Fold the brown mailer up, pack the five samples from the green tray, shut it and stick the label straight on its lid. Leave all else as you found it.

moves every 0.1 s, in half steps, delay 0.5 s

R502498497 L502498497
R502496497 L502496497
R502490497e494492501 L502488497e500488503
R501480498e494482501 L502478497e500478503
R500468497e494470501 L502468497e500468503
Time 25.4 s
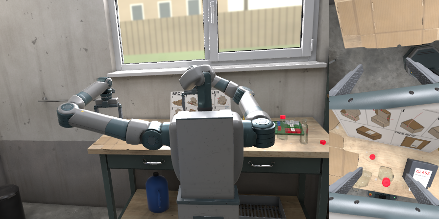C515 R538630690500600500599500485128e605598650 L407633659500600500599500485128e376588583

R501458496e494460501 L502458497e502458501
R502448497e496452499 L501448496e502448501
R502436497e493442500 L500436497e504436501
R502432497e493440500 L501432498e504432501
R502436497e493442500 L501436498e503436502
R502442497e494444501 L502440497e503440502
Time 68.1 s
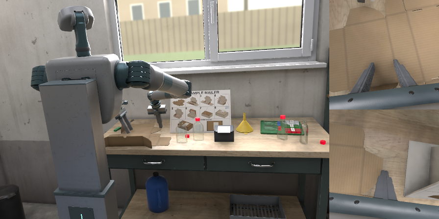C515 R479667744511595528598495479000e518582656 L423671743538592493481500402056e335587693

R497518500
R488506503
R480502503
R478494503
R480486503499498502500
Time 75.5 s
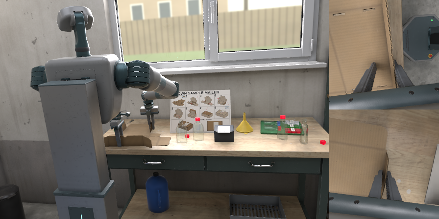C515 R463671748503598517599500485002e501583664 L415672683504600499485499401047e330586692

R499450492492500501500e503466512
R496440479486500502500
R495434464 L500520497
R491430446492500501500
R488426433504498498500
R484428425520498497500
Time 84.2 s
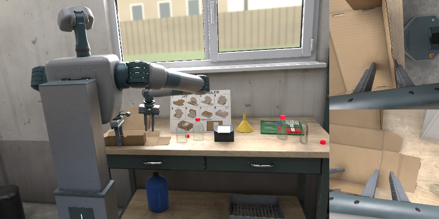C515 R463652694493597522599510487032e542574640 L415672684504600500485500401049e330586692

R498518609543502490500e454548515
R505536596528500493500e460540513
R510548587518500496500e464534511
R510550580511500498500e463530512
R508538556e474520508
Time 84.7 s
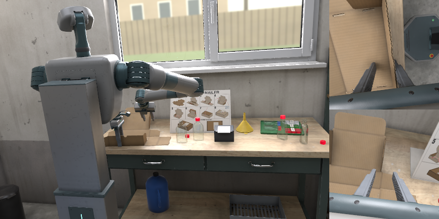C515 R461644722508573568599502486050e533580646 L415672684505600500485500401049e330586692

R504524531
hold
hold
R502502501
hold
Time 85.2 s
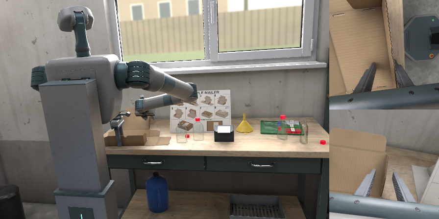C515 R461650743512556582599500485050e524588649 L415672684505600499485500401049e330586692

R500500500501500498460
R500500500501500498460
R500500500500500500467
hold
hold
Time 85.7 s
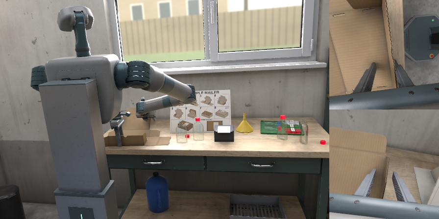C515 R462652746512556582599500485050e523588650 L415672684505600499485500401049e330586692

hold
hold
hold
R500500500497500500500
R502510507475500504500
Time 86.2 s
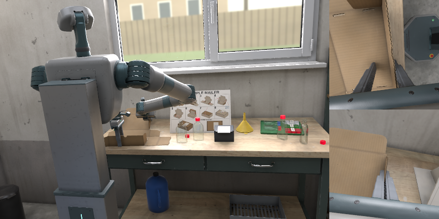C515 R462652746512556582599500485002e523589649 L415672684505600499485500401048e330586692

R504520511451500506500e484464531
R504526511430500510500e472450544
R501528506422500511500
R498520493419500512500
R493510480422500511500
R488490466440500510500
R488476459
R491472466
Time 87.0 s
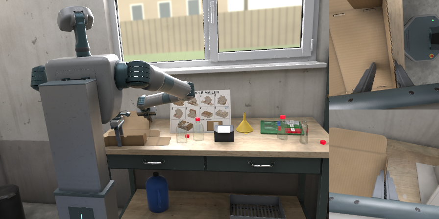C515 R462655747510572568599500485002e522584653 L415672684505600499485500401048e330586692

hold
hold
R498494493
hold
hold
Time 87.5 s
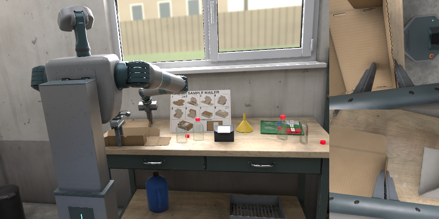C515 R462657743505595531599500485002e515575661 L415672684505600499485500401048e330586692

R497480480508500499500
R494466465522500497500e544488478
R491458448534498495500
R490458440536498495500
R488462436536498495500
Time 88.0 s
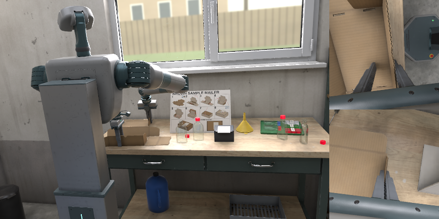C515 R461656742505595529599500485002e515575661 L415672684505600499486500401048e330586692

R486468432536498495500
R484476431538498496500
R484482428541496496500
R482488427542496494500e519550462
R482494427546496492500e510560460
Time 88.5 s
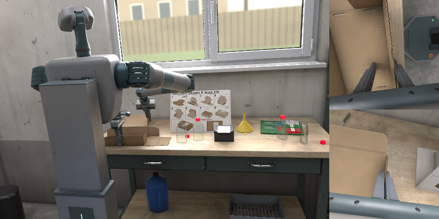C515 R461649734509586551599499484002e525575655 L415672684505600499485500401048e330586692

R482500427548498493500e503568460
R482506427549498492500e495580456
R484512428552496491500e489584454
R484518431550496493500e485584454
R486528442540496493500e483572460
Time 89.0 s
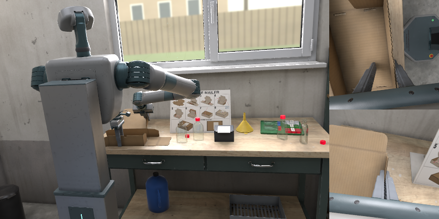C515 R459644721512566574599500484002e530583647 L415672684505600499485500401048e330586692

R488540456526498495500e483556470
R491542468e487538480
R493542480
hold
hold
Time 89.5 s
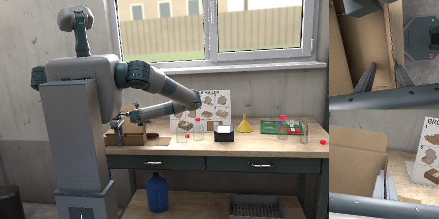C515 R457644709514535592599501485002e529598639 L415672684505600499485500401048e330586692

hold
hold
hold
hold
hold
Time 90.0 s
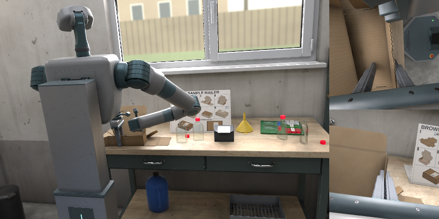C515 R456645706515529595599500484002e527602637 L415672684505600500485500401049e330586692

hold
hold
hold
hold
hold
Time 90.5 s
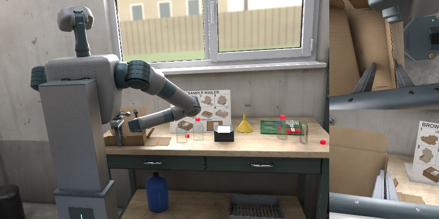C515 R456647706515530594599500484002e527603636 L415672684505600499485500401048e330586692

R500492517487498500500
R502474537475498504500
R506462559464498505500e522422541
R509464572461498506500e518414546
R507472580461498506500e512414547
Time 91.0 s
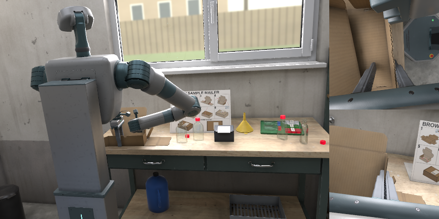C515 R456648706515530594599500484002e527603636 L415672684505600499485500401048e330586692

R508482583461498506500e505420544
R507492580464498505500e500430540
R506498572469496504500e494442535
R501498548479498504500
R499494524488498503528
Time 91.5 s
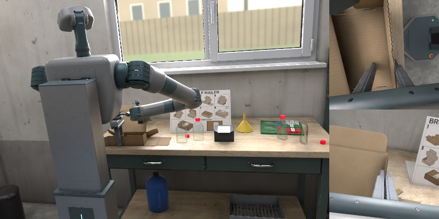C515 R458642716514550586599500484002e530590643 L415672684505600499485500401048e330586692

R498492509
R500496500
hold
R501498496500500500503
R496474469
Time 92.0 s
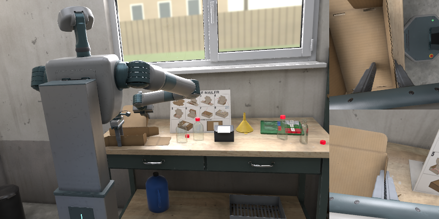C515 R459641730511564576599500485014e529581649 L415672684505600499486500401048e330586692

R492448437500500500500
R492432411493498502500e528468489
R503436400484496508488e543456480
R524468405465492516500e570444457
R544502411445486526488e589438432
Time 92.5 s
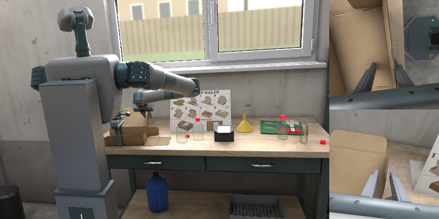C515 R459640728511565575599500485033e530579649 L415672684505600499485500401048e330586692

R560526420432484534500e598432416
R561532426431484538500
R542520447449488532500
R522508471
hold
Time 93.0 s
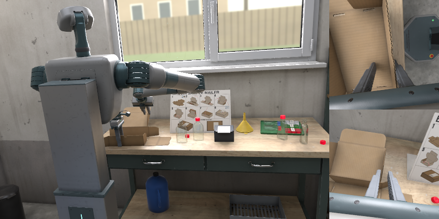C515 R460631712505573568599504488010e536574646 L415672684505600499485500401049e330586692

hold
hold
hold
R506506509498498503503 L495486484493500500516
R508510519497498508500 L494450478493500500518
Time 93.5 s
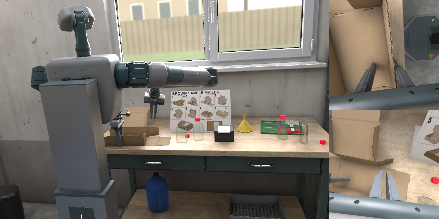C515 R470635701484592537598520493010e552564632 L415672684504600499485500401049e330586692

R512516527494498511495 L495406484e488448519
R514516528494498511494 L492372491498500496510e478426523
R512516527496496512500 L474374515498500483500
R512514527496496512500 L452396544496500469510
R511516528496496512500 L432424571494500455500
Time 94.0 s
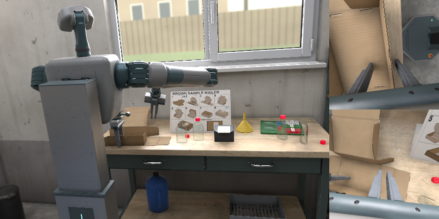C515 R471636702483592535597521493013e552564631 L415670682504600498485498401067e329585692

R512516531494498511495 L419446592492500447508
R512516531494498511500 L415462604493500440500
R512516531494498511500 L419474612495500436504
R512516531496498512500 L428490619496498435500
R512516531496496512500 L443506622498498436500
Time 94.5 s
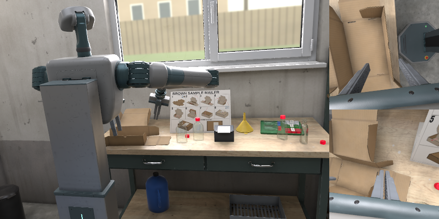C515 R473639708475591532596528494005e553565630 L411650686514599496485498401087e320575694

R513516532498496513500 L478532603500498447500
R511514536498498513500 L515556574502498461500
R508514536499498512500 L551576536502498477500e543568502
R505514536500498510500 L572584507501498488497e561562516
R502512537502498511500 L583586490e570560520
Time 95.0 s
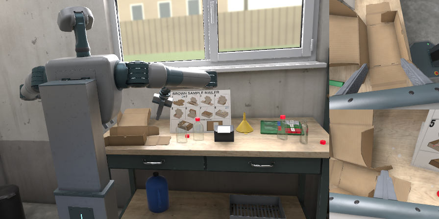C515 R476643715467590527593536495000e551567631 L394645709556582490484499401098e283574675

R500510537502498511500 L585584484e574556521
R500508537502498511500 L572578484e568552516
R495512536503498510500 L558568486e557544510
R487530528 L534546485
R477552518 L516524482503500500488
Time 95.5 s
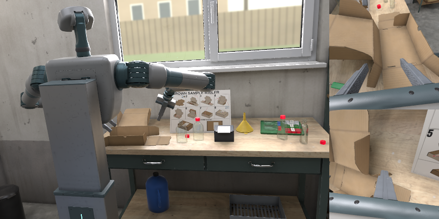C515 R477646723459588525590544496000e548571634 L402658718570571491485502401095e289586674

R468570509e465538524 L504510481
R466580505e463540522 L501510476502500501477
R466582505 L500510477
R468580499497500500500 L499510482502500501488
R469566472478500506500 L500514480
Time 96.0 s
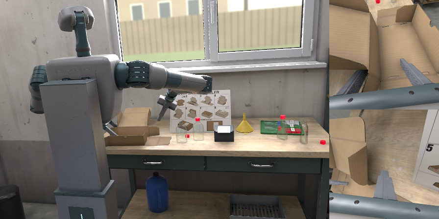C515 R475651729453585525587549498000e544575637 L412670716570570491485502401095e298594676

R474548438460500507500 L500518487
R490526413460502500500 L502520487
R509510404474502485500
R516498402494502478500e546468469
R508492406512502474500e557462458
